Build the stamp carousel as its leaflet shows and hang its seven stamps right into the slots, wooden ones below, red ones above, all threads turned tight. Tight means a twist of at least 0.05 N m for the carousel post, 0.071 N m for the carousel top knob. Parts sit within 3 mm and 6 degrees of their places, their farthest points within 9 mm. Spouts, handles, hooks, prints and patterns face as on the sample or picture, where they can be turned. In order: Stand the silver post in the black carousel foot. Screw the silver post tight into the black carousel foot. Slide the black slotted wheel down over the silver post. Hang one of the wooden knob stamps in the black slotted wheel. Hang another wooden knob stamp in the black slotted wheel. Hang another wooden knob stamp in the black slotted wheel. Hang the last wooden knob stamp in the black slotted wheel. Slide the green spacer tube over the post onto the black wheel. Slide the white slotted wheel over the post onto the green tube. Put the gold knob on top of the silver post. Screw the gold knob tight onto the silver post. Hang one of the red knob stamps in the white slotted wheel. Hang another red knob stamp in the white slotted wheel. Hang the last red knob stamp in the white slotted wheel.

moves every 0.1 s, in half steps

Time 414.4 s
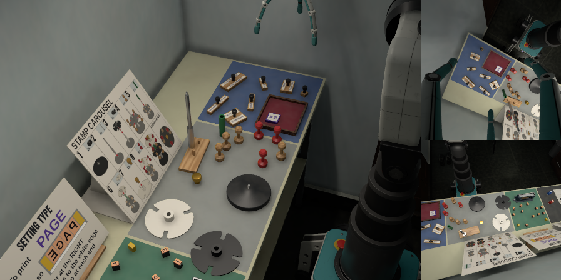C545 R548709575500600500460500408175t500404700i583548700m417548700e623587584

R501498498
R501498498500496500500t500506500i495497500m505497500
R501498498500488500500t500512500i490494500m510494500e511520520
R501498498500486500500t500511500i490494500m510494500
Rt500511500i491495500m509495500
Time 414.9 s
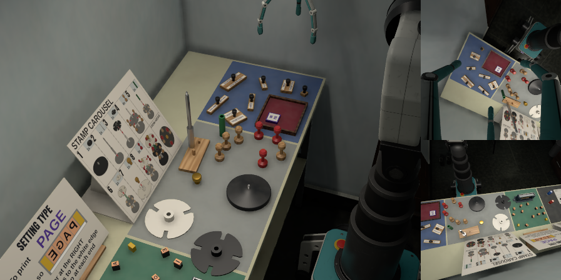C545 R548709575500600500464500407156t500415700i573542700m427542700e623589585

R499498496500494500500t500511500i490495500m510495500
Rt500511500i491495500m509495500
R502498500t500511500i491495500m509495500
Rt500511500i491494500m509494500
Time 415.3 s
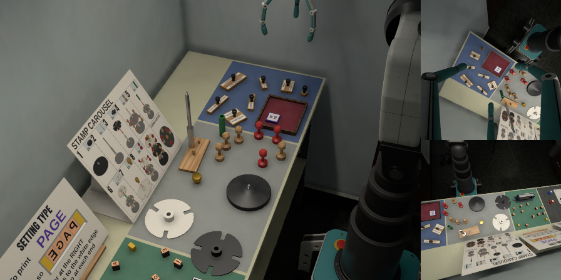C545 R548709575500600500467500406132t500428700i563536700m437536700e624589586

Rt500511500i491494500m509494500
Rt500511500i490494500m510494500
Rt500511500i490495500m510495500 B499504500
Rt500511500i490495500m510495500 B496515500
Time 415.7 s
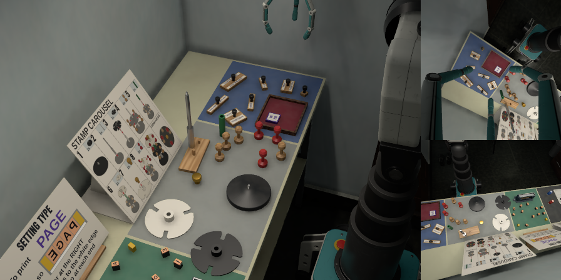C545 R548709575500600500467500406098t500446700i549528700m451528700e624589586

Rt500512500i490494500m510494500 B491530500
Rt500512500i490494500m510494500 B487543500
Rt500512500i490494500m510494500 B485552500
Rt500512500i489494500m511494500 B485554499
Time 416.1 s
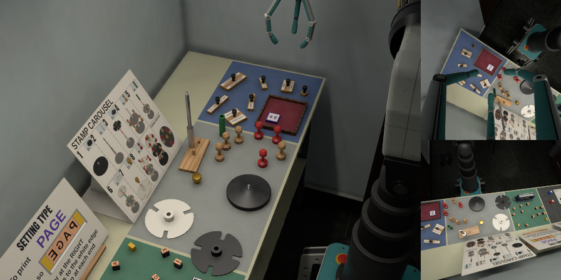C545 R546709558500600499467499406067t500462700i536521700m464521700e620588568

Rt500513500i489494500m511494500 B486549499
Rt500513500i489494500m511494500 B489539500
Rt500506500i490494500m510494500 B492525500
Rt500504500i495497500m505497500
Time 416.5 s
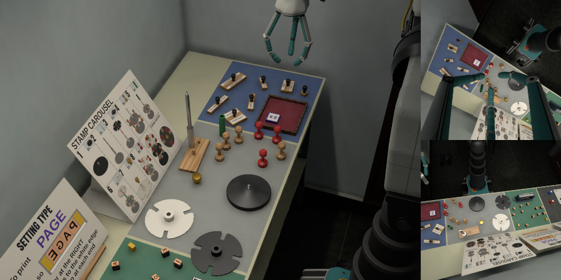C545 R543708537501600500467501406036t500477700i522513700m478513700e619589550

Rt500504499i496498499m504498499
Rt500501500i499499500m501499500
hold
Rt500499500
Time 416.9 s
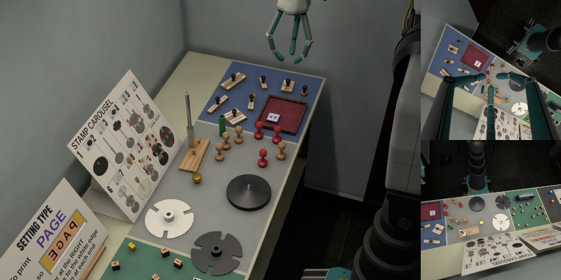C545 R544709541500600499466499406030t500479700i519511700m481511700e620590551

hold
hold
hold
hold
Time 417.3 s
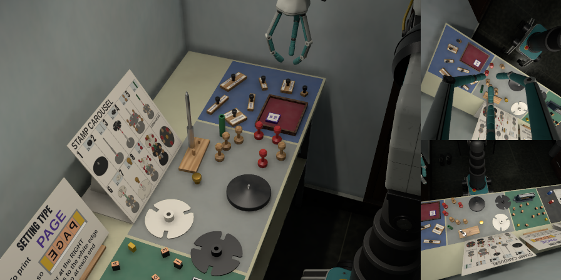C545 R544709539500600500466500406030t500479699i519511700m481511700e619589550

hold
hold
hold
hold
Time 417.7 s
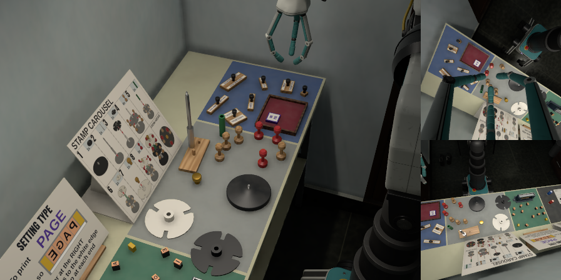C545 R544709539500600500466500406030t500479699i519511700m481511700e619589550

hold
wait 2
R500496502500498502500
R500494508499494502500
R499490515499492504500
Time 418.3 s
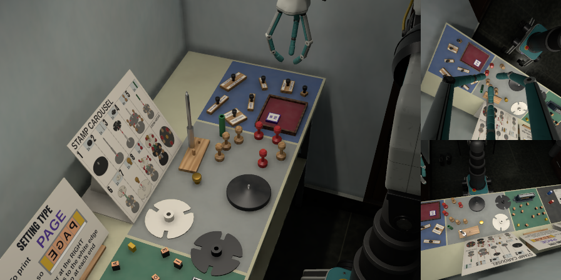C545 R544709540500600500467500406030t500479699i519511700m481511700e620590551

R499488521497488507500e534520515
R498484527498484511500e542524515
R499484533496480511500e552532519
R501482539497476513500e558540521
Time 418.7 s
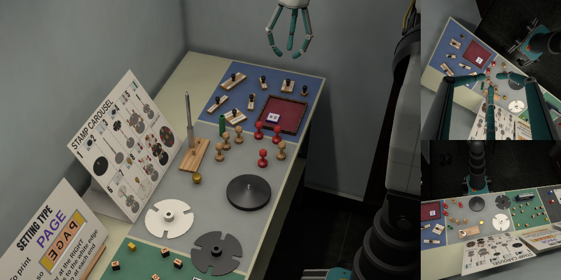C545 R543707544495600498475496403030t500479699i519511700m481511700e626593552

R502484543495474515500e561548525
R500484545496470517500e566556528
R501486547496464519500e568564529
R501488549497460521500e569574531
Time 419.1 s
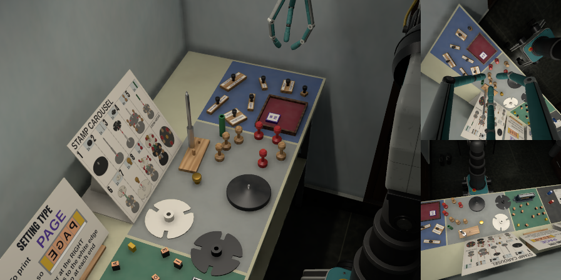C545 R543705550488599494488493401030t500479699i519511700m481511700e635600556

R499492549497456523500e565582532
R499496548498452525500e563594535
R496502544499446529500e557602534
R491510539499440531500e549612536
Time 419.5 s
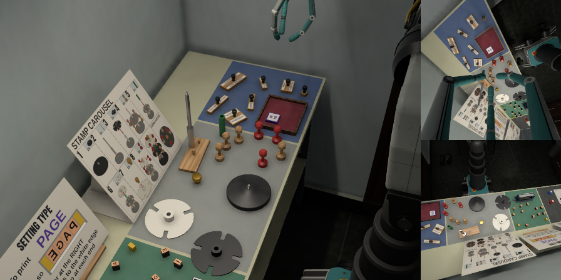C545 R541704559476596486517490402030t500479699i519511700m481511700e645613561

R485516532501436533500e537618537
R475522526504432534500e526628539
R467526518504428536500e511632539
R457530508507422539500e495632538
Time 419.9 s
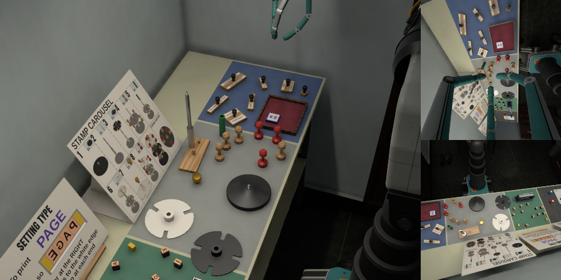C545 R538707563466591476552497414030t500479699i519511700m481511700e650632567

R448532498510418541500e478628536
R438534488514414542500e461624536
R431536477516410543500e444620534
R422536467521406544500
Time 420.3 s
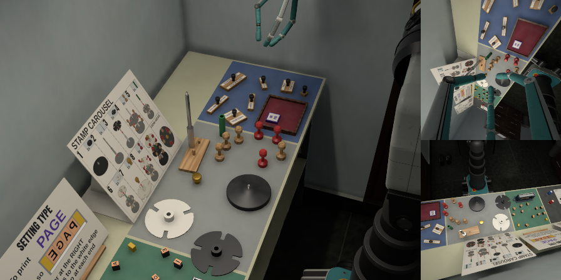C545 R530711562460585465580513441030t500479699i519511700m481511700e645653573

R418536457523404546500e418598527
R414532448527400547500e405580524
R410530441531396546500e392564521
R406526431536392547500e381548519
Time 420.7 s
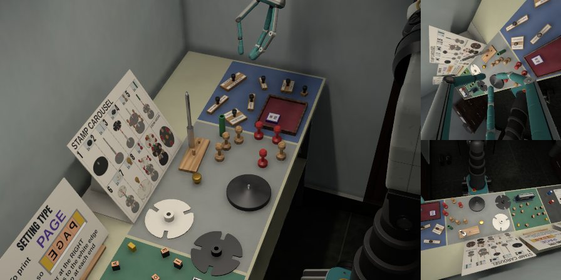C545 R516717554462580453591542497030t500479699i519511700m481511700e631667577

R408522429537392545500e376534514
R411514428537392545500e373520509
R416508431539392542500e369508504
R419500433540392540500e366494498
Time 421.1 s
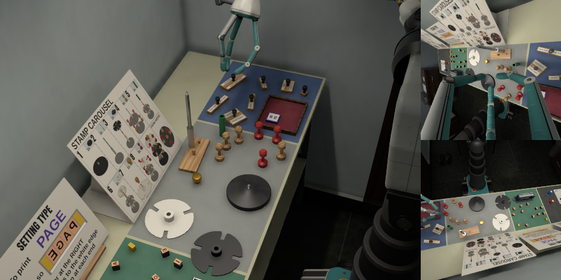C545 R502721543472581449563556554030t500479699i519511700m481511700e611672579

R423494436542392538500e369480493
R429488441541394534500e372466489
R432484448540398532500e381456484
R438478455539402528500e386448479
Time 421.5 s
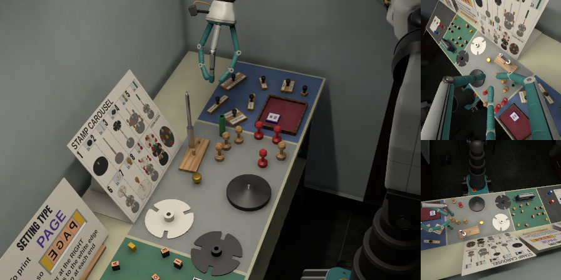C545 R491721534484587454511548587030t500479699i519511700m481511700e591668577

R444474462540406523500e396440475
R448470469540410522500e405436473
R453468476539414518500e413432469
R459464483536420514500e420432467
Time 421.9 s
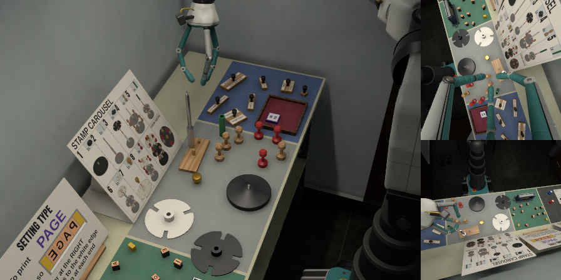C545 R483717530493594468461527588030t500479699i519511700m481511700e575658573

R462462488535426510500e433430466
R468460493532434507500e441434467
R472462496530440505500e450442469
R475462500528448504500e456444469
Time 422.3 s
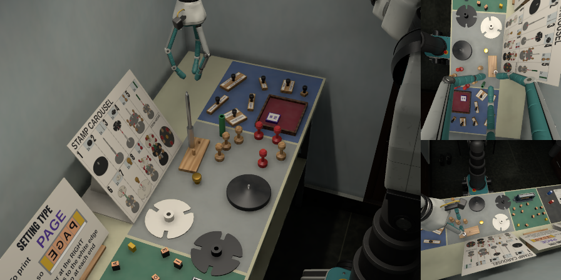C545 R478713530497598481432512572030t500479699i519511700m481511700e565647567

R480466501525454502500e463450472
R484466502523460501500e467460475
R486472503518468500500e477464479
R490476502514476499500
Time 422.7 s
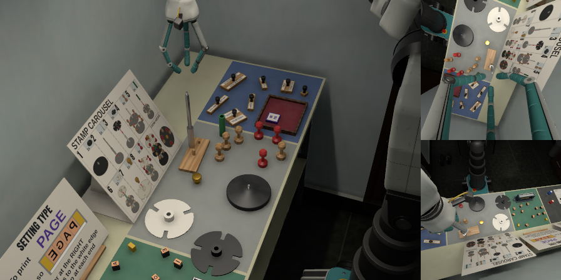C545 R475708532499600495415502552030t500479699i519511700m481511700e560640563

R494482501510484500500
R498488499506490499500
hold
R500496498502498500500
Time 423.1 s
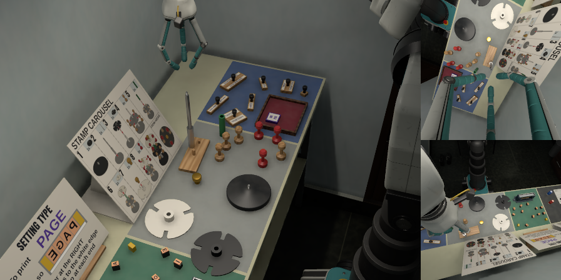C545 R474706532500600499411500546030t500479699i519511700m481511700e558637561

hold
hold
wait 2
R501496496
R503494493
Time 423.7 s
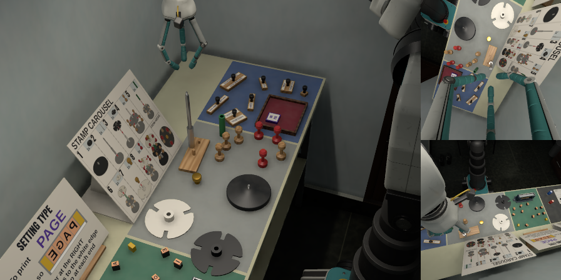C545 R474706532500600500411500546030t500479699i519511700m481511700e558637561

hold
hold
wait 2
R501504496t500504500i496498500m504498500
R501514496t500505499i492496498m508496498
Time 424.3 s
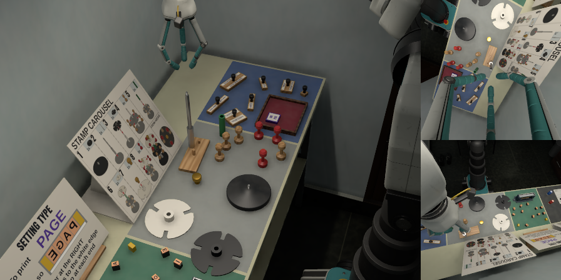C545 R474705532500600500411500546028t500480699i518510700m482510700e558637561

R501538496t500519494i475486490m525486490
R501562496t500502500i497498499m503498499
R501588496t500495502i508504503m492504503
R501606498t500492503
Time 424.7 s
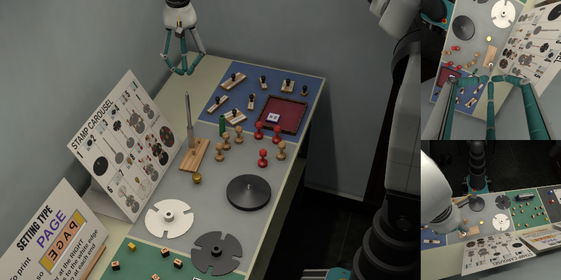C545 R474714532500600500411500546012t500486699i510505698m490505698e558641562

R501616498
R501622498
R501624498e492554502
R501624498
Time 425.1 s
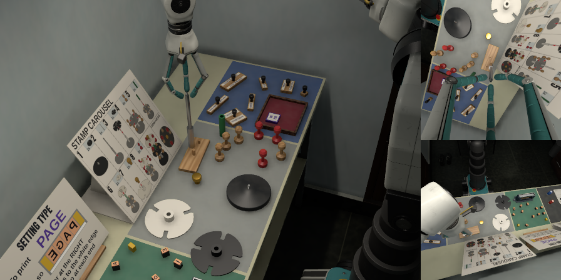C545 R474733532501600500411501546020t500483699i514508699m486508699e557650563

R501620498
R501610498
R501588498
R501564498
